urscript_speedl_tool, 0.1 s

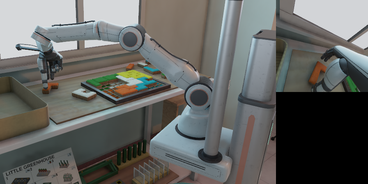R -447 506 1381, 1 100 0, -13 0 99, 116, tips 21 -2 177, 34 135 178, 9 135 178, -14 57 94, -30 56 85. Base. Camera 570, 2 37 93, 100 -4 0

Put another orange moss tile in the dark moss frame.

speedl(in_tool([-0.010, 0.000, 0.062, 0.00, 0.00, 0.00]), a=5)
rq_move(44)
set_thumb([0.000, 0.019, 0.000])
set_index([0.000, -0.030, -0.001])
set_middle([0.000, -0.038, 0.001])
set_ring([0.000, 0.000, 0.000])
set_little([0.000, 0.000, 0.000])
set_base([0.000, 0.000, 0.00])
